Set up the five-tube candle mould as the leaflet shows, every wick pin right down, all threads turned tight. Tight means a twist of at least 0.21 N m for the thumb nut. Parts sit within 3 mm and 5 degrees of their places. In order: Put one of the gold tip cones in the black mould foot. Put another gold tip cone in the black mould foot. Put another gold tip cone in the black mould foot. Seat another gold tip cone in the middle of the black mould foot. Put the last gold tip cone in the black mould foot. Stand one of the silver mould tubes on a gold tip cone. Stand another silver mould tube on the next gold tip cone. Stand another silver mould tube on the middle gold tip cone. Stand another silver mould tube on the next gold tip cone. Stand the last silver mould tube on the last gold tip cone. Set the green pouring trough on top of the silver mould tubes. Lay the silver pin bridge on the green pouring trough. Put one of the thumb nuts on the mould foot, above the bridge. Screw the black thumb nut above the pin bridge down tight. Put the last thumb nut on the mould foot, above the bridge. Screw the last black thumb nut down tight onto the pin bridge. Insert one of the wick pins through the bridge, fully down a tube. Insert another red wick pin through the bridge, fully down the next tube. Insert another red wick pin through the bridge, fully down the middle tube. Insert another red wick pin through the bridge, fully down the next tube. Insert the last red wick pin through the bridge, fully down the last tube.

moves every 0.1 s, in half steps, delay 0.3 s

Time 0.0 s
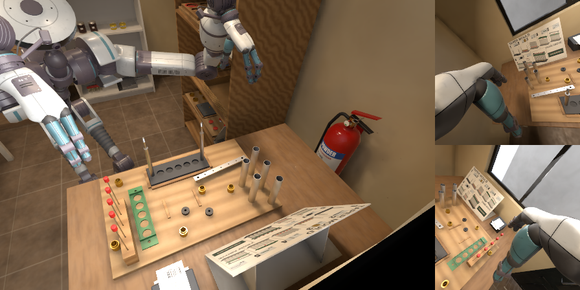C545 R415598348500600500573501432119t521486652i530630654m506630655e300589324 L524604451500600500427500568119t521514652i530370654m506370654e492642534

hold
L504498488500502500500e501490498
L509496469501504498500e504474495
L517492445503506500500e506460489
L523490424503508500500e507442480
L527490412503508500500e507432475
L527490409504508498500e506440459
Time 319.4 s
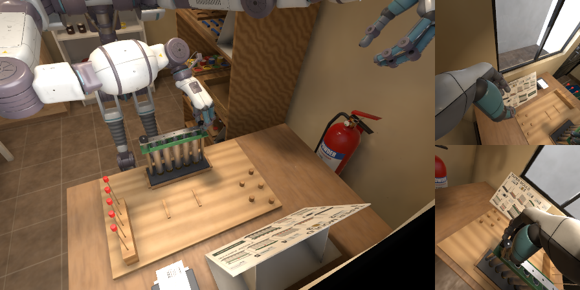C545 R490639419501600501558501419019t521538652i534576654m509578654e378582376 L594551383447585504479483596042t522473653i530411655m506411654e539545470

R500496500500500500500
Rt501510498i499495499m500494498
R500498500500498500500t500502500i500499500m500499500
R502498501500492500500t500499500i500501500m500501500
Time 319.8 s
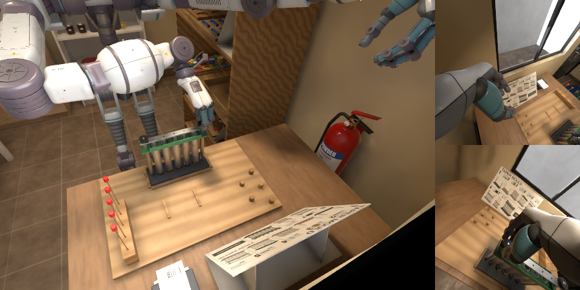C545 R490639419500600500550500413019t521538652i534576654m509578654e381583378 L594551383447585504479483596042t522473653i530411655m506411654e539545470

R502498501500482500500e484486491
R500498500500462500500t500500499i500501499m500501499
R500500500500430500500t500499500i500501500
R497500500502406501500t500497500i500504500m500503500e420468469
R497500498502402501500t500496500m500504500
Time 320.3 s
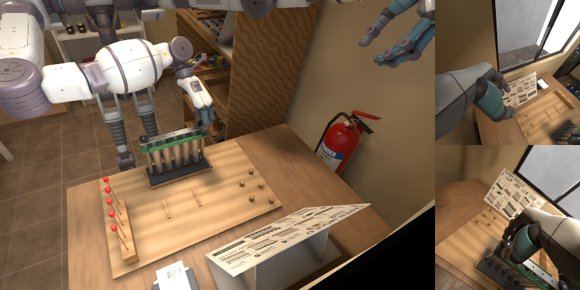C545 R490639419500600500556500417022t521536653i534578654m509579655e380582377 L594551383447585504479483596042t522473653i530411655m506411654e539545470

R498500496501408498500e439464481
R498500499503418500500t500499500i500502500m500503500e458452486
R498500499503428500500i500503500e477444490
R501500498503434500500i500503501
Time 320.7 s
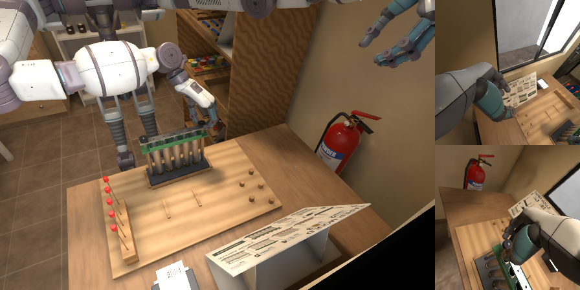C545 R490639419498600499593501463028t521533653i534581654m509582655e367575372 L594551383447585504479483596042t522473653i530411655m506411654e539546470

R501500498504436501500
R500500497504438501500
R500500497503438500500
R500502500503440500500i500498500m500498500e514566508
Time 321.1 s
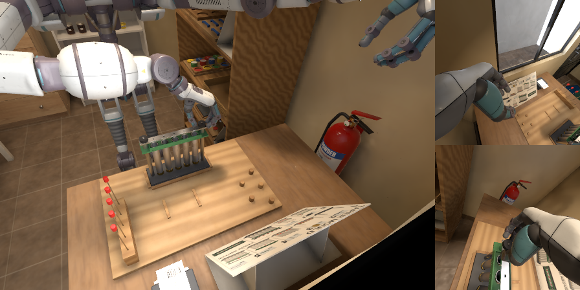C545 R490639419500600498599501517032t521532653i534584654m509585655e362565370 L594551383447585504479483596042t522473653i530411655m506411654e539545470

R499502502503448502500t501504501i500495500m500495500
R499504502503458502500i500494500m500495500
R501500498500476500500t500504500i500494500m500495500
R500502500499494502500t500505500i500496500m500495500
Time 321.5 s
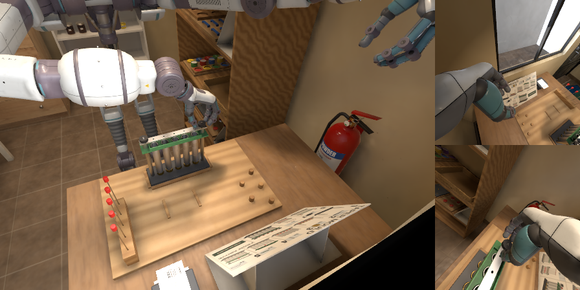C545 R490639419501600499581500558032t521532653i534584655m509585655e364570371 L594551383447585504479483596042t522473653i530411655m506411654e539546470

R499502502500512503500t500504499i499499499m500499499
R499502502502528501500t500510497i499497498m500497498
R500502500500544500500t502517495i499494498m499494497
R500500500498556499500t503518495i499493498m499492497
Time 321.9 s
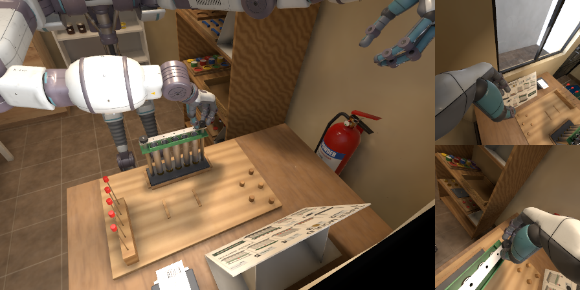C545 R490639419501600500569500573023t522535654i534577655m509579655e366575372 L594551383447585504479483596042t522473653i530411655m506411654e539546470

R502500501500562497500m499491497e475486493
R502500501501564498500i499493498
R502500501501566498500
R502500501498566499500
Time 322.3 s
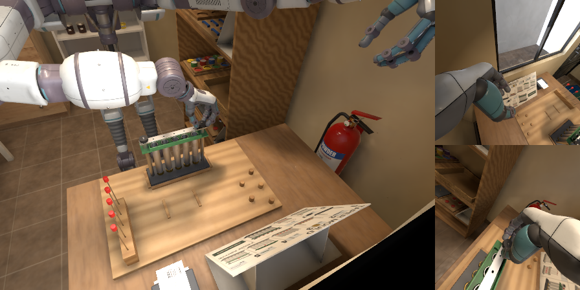C545 R490639419499600500587501549020t521538653i534576654m509579654e363571370 L594551383447585504479482596042t522473653i530411655m506411654e539546470

R502500501498568499500
R502498501498576499500
R502498501498584499500
R502498501498594499500e561534522
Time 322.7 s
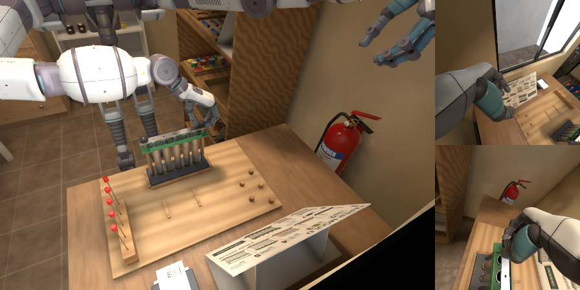C545 R490639419499600501600501504019t521538653i534576654m508579654e361571370 L594551383447585504479483596042t522473653i530411655m506411654e539546470

R502498501498602499500
R502498501497586500500e581526529
R502498501496560502500t502515496m500493497
R502498501496532502500t501507498i499497499m500497499
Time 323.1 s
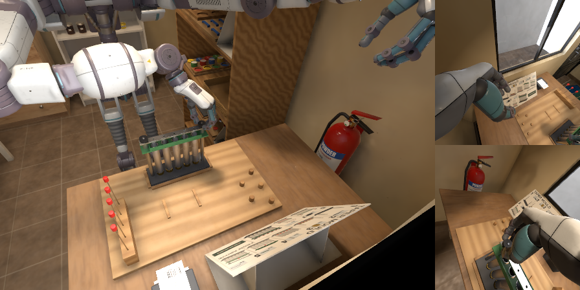C545 R490639419500600502584501446019t521538653i534576654m508579654e368579373 L594551383447585504479482596042t522473653i530411655m506411654e539546470

R500498500498508503500t501500500i500501500m500499500
R500498500499490502500t501499500m500501500
R499498502499474502500i500501500
R499500502499446502500t501500500i500501500m500501500e453476479
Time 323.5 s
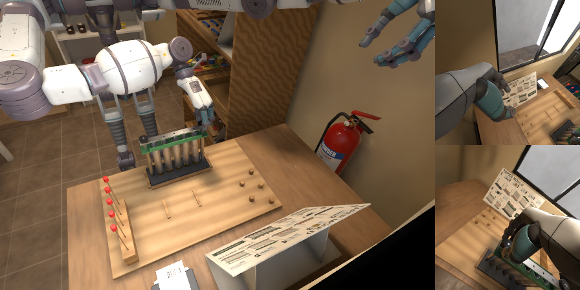C545 R490639419501600500551500414020t521537653i534576654m509579654e380584377 L594551383447585504479483596042t522473653i530411655m506411654e539546470

R500502500500416503500t500499500i500502500m500502500
R497500498502402501500t500496500i500504500m500505500e416464471
R495500496503404500500t499495500m500504500
R496498495503412500500i500503500m500502500
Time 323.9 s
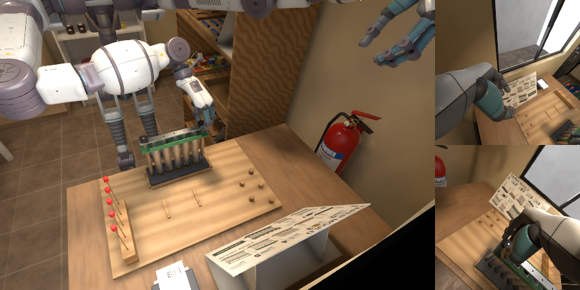C545 R490639419500600499567500426023t522536653i534578654m508581655e376582375 L594551383447585504479483596042t522473653i530411655m506411654e539546470

R500500497503422500500t500499500i500503500e470446487
R501500498503430500500
R501500498503436500500
R500502500504438501500
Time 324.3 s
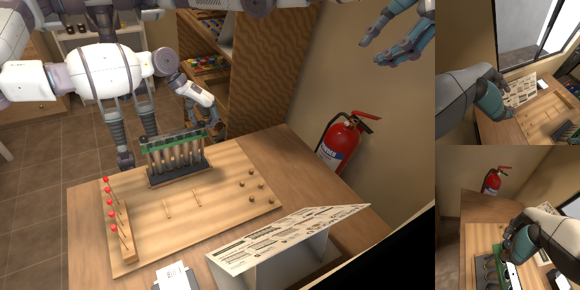C545 R490639419499600499599501485032t521531653i534582654m508585655e363574371 L594551383447585504479483596042t522473653i530411655m506411654e539545470

R500500497503438500500
R500500497503438500500t499500500
R501502498502442501500t499503500i500499501m501497500e520550510
R502502501502450501500t499505500i500497501m501495500
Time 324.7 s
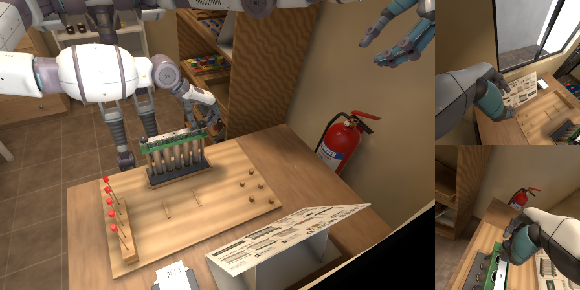C545 R490639419499600499594501533033t522531653i534584654m508585655e362566370 L594551383447585504479483596042t522473653i530411655m506411654e539545470

R500500503502466501500i500496500m500495500
Rt500504500i500494500m500495500
R500502500502504501500t500502499i500498499m500499499
R500502500502520501500t500508498i499497499m500498499
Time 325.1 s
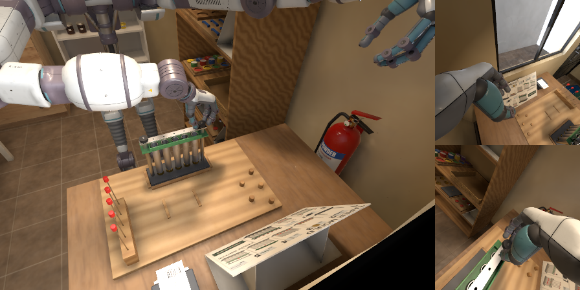C545 R490639419501600499573500568029t522533653i534583655m509582655e365574371 L594551383447585504479483596042t522473653i530411655m506411654e539545470

R500502500500536500500t501514496i499495498m499495497e482476491
R500500500500550500500t502517495i499494498m499493497
R502500501501560498500m499492497
R502500501500564497500i499494498m500491497e478488496
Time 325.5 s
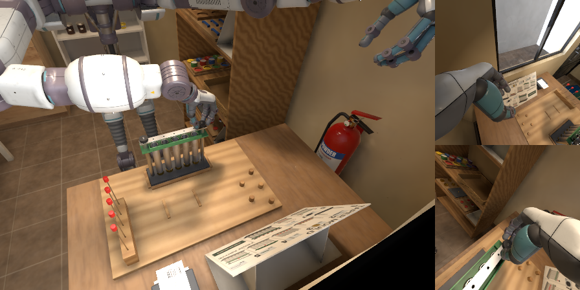C545 R490639419500600500573500568023t521535653i534578654m509579654e366574372 L594551383447585504479483596042t522473653i530411655m506411654e539545470

R502500501500564497500t502515496
R502500501498564499500m500492497
R502500501500566500500
R503498500500572497500
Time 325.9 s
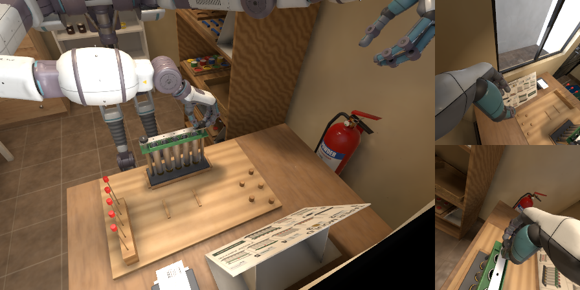C545 R490639419499600500594501533020t521537652i533577653m509579654e361569370 L594551383447585504479483596042t522473653i530411655m506411654e539545470

R503498500500580497500e533532510
R502498501498588499500
R502498501497598500500e576530526
R502498501497598500500
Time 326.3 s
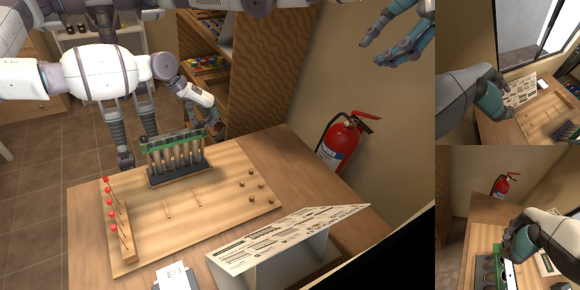C545 R490639419500600501599501485020t521537652i533577653m509578654e362573371 L594551383447585504479483596042t522473653i530411655m506411654e539545470

R502496501497576500500e574520529
R500498500498546503500
R500496500498520503500
hold
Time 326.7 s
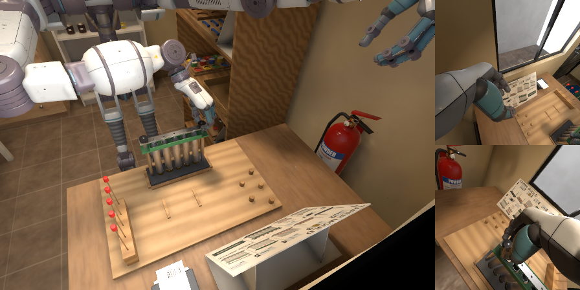C545 R490639419501600501567500426020t521537652i533577653m509579654e375580375 L594551383447585504479483596042t522473653i530411655m506411654e539545470

R500498500499502502500
hold
hold
R500498500500498500500t502510498i499496499m499494498
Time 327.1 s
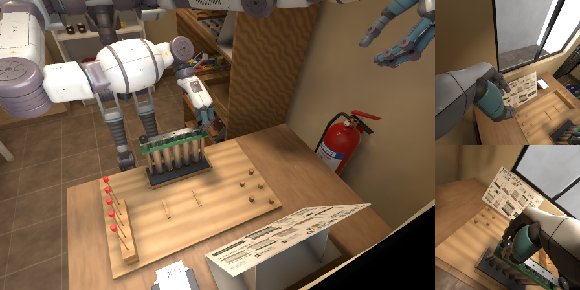C545 R490639419500600500550500414020t521537652i533577653m509579654e381582378 L594551383447585504479483596042t522473653i530411655m506411654e539545470

R500498500500494500500t500502500i500499500m500499500
R500498500500484500500t500499500i500501500m500501500
R498498499500468500500
R498500499500436500500i500501500m500501500e441474475
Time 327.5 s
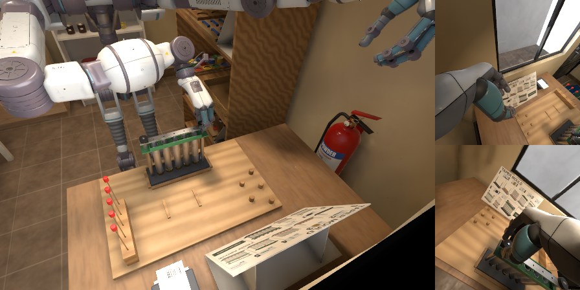C545 R490639419500600500550500414020t521537652i533577653m509579654e381582378 L594551383447585504479483596042t522473653i530411655m506411654e539545470

R498500499500408500500t500500499i500501500m500501500
R497500498500402500500t499498500i500503500m500504500e421464472
R497500498503406500500t499498500
R498500499503414500500m500502500e457456484
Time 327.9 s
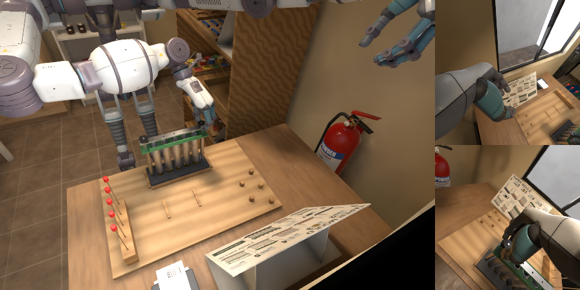C545 R491639419500600500571500429024t522535653i533578654m509580654e375579375 L594551383447585504479483596042t522473653i530411655m506411654e539545470

R498500499503426500500i500502500m500501500e476446489
R498500499503434500500t500499500i500503500m500501500
R500500500504436501500i500503501
R500502500504436501500t500499500
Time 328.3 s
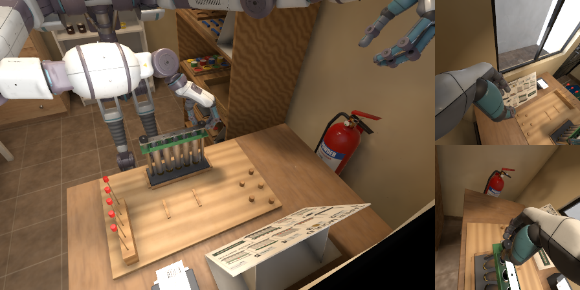C545 R490639419499600498599501490029t521533653i533581654m509584654e363570370 L594551382447585504479482596042t522473653i530411655m506411654e539546470

R501500498503438500500
R501500498502440501500e514560508
R500502500503446502500t500503501i500496500m500496500
R499504502503454502500i500495500m500495500
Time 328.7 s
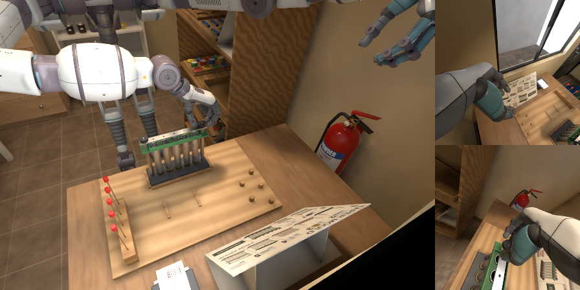C545 R490639419500600499593501537032t521532653i533584655m509585654e362564370 L594551383447585504479483596042t522473653i530411655m506411654e539546470

R499500502502472501500t500504500i500495500
R499502502t499502500i500495500m500495500
R500502500500510500500t500503499i500499500m500499500
R500502500500526500500t500510498i500497499m500498499
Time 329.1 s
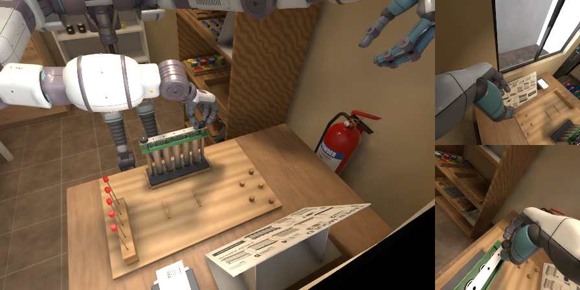C545 R490639419500600500572500570027t522534653i533581655m509581654e366574371 L594551383447585504479482596042t522473653i530411655m506411654e539546470

R500502500500540500500t502517496i499495498m500495498
R500502500500554500500t502518495i499493498m499493497
R502502501501562498500t503518495i499492498m499491497e476480495
R502500501500564497500i499491497e481496495
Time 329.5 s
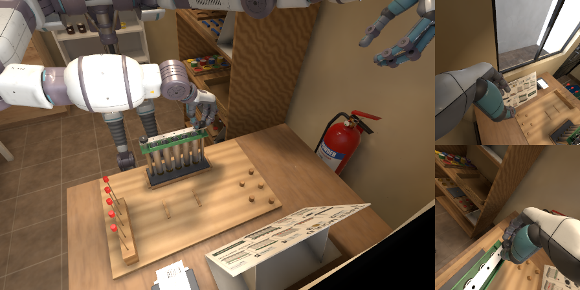C545 R490639419500600500575500567023t521535653i533578655m509579654e365574371 L594551383447585504479483596042t522473653i530411655m506411654e539546470

R502500501500564497500
R502500501500566497500
R502500501498568499500
R502500501498574499500
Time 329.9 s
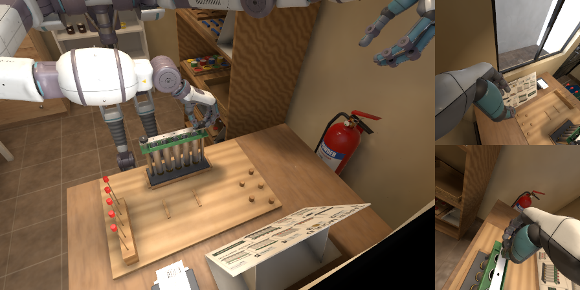C545 R490639419499600500595501530020t521537653i534578654m508578654e361570370 L594551383447585504479483596042t522473653i530411655m506411654e539545470

R502500501498582499500e537532514
R503498500498592499500
R503498500498600499500e582530528
R502498501498592499500
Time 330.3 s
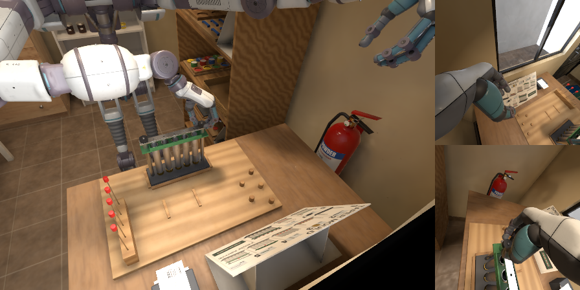C545 R490639419499600501598501480020t521537653i534577654m508578654e363575371 L594551383447585504479483596042t522473653i530411655m506411654e539546470

R502498501497566500500
R502498501496538502500t504518495
R500498500498516503500e526496509
hold
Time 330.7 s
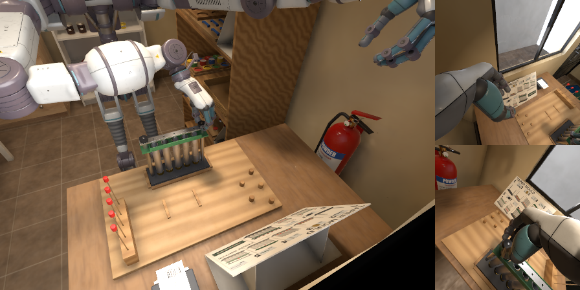C545 R490639419501600502564500423020t521537653i534577654m508578654e376582375 L594551383447585504479483596042t522473653i530411655m506411654e539546470

hold
hold
R500498500500498500500t502509498i499496499m500496498
R500498500500494500500t501500500i500501500m500499500
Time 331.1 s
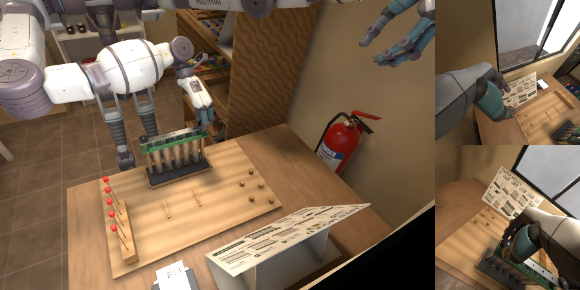C545 R490639419500600500550500413020t520537653i534577654m509578654e381583378 L594551383447585504479483596042t522473653i530411655m506411654e539545470

R500498500500484500500t500499500m500501500
R500498500500470500500
R498500499500446500500t500500499i500501500m500501500e450478479
R498500499500424500500t500499500m500502500
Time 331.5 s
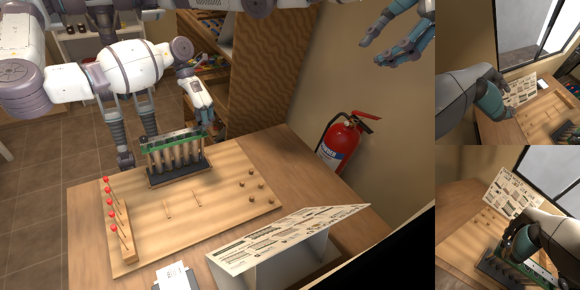C545 R490639419500600500552500415022t520536653i534578654m509579654e381583377 L594551383447585504479483596042t522473653i530411655m506411654e539546470

R497500498500414500500t500496500i500504500m500505500
R497502498503412500500t500496500e433470479
R498500499503414500500t500497500i500503500
R500500500503418500500t501502500i500500501m501499500e467448487
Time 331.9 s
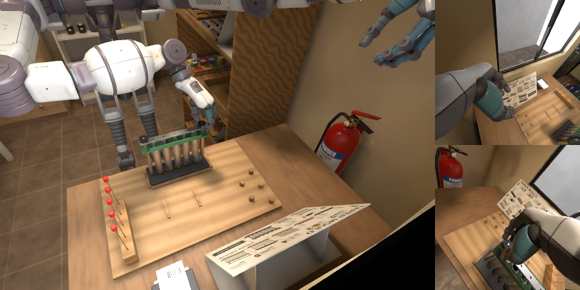C545 R490639419499600499579500439025t520534653i534579654m509580655e372579374 L594551383447585504479483596042t522473653i530411655m506411654e539545470

R500502500503432500500t501507500i500496500m501494500e484448491
R500498497503450500500t501510500i500492500m500491500
R500500497503472500500t500511500i500494500m500489500
R501500498503492500500t500498500i500495500m500500499
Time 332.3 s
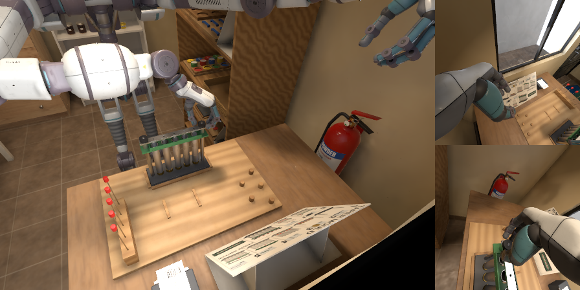C545 R490639419499600499600501497032t521531653i534583654m509584655e362570370 L594551383447585504479483596042t522473653i530411655m506411654e539545470

R500502500t500505498i499498499m500497498
R500502500502504501500t501520493i498492497m499490495
R500502500500512500500t502533488i497486495m499484493
R500500500500526500500t502528490i498488495m499486494
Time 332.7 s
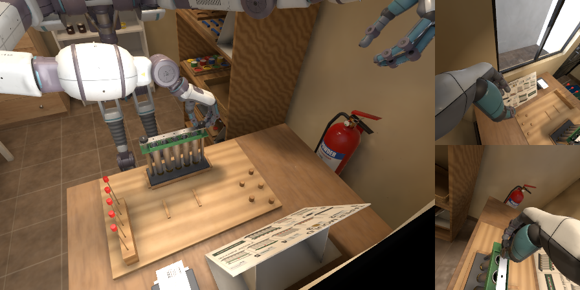C545 R490639419500600499598500520021t522536654i534576655m509578656e361566370 L594551383447585504479483596042t522473653i530411655m506411654e539546470

R500500500500548500500t503530489i498487495m499485494e499548504
R500500500501570498500t504526491i498489496m499487494
R501498498500584497500t504527491m499486495
R503498500498588499500t507531489i498487496m499484493
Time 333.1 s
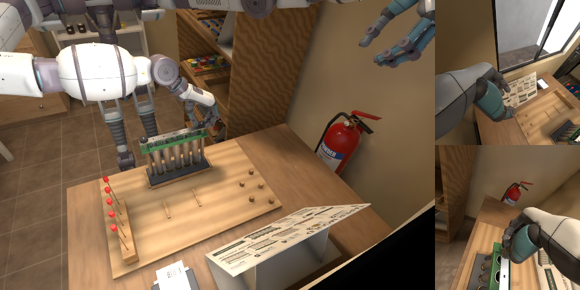C545 R490639419499600500599501511018t521538653i533575654m509578654e361567370 L594551383447585504479483596042t522473653i530411655m506411654e539546470

R503498500497590500500t507534487i497485495m499482492
R501498498497590500500t508536485i497484494m499480491e578526527
R501498498497576500500e573500523
R500498497497554500500t510536486e559488518
